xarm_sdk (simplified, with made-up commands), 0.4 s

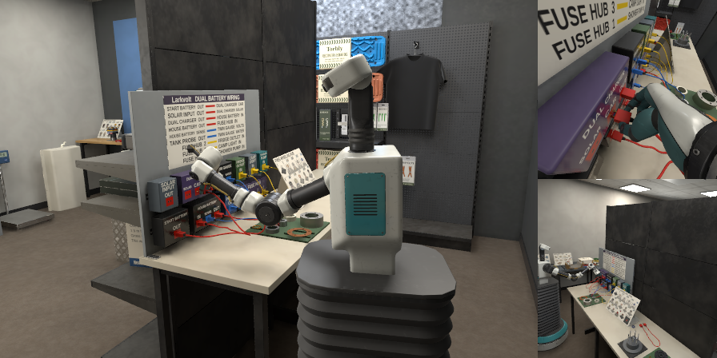R 636 -477 1063, 50 -13 -86, -23 -97 2, 10, tips 14 29 124, 15 64 125, 6 45 63, -10 43 55, -22 42 50. Base. Camera 17 1017 1453, 22 -95 -21, -98 -22 -2
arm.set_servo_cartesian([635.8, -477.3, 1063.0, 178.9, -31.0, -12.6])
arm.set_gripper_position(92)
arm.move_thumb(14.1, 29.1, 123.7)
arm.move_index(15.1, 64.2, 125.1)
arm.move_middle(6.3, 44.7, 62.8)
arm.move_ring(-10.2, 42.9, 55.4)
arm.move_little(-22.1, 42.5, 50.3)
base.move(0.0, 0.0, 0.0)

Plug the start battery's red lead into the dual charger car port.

arm.set_servo_cartesian([636.8, -477.4, 1063.1, 179.0, -31.1, -12.5])
arm.set_gripper_position(0)
arm.move_thumb(17.8, 56.4, 113.3)
arm.move_index(20.1, 34.5, 112.4)
arm.move_middle(6.3, 44.7, 63.1)
arm.move_ring(-10.5, 42.4, 56.0)
arm.move_little(-21.8, 42.5, 50.2)
base.move(0.1, 0.0, 0.0)
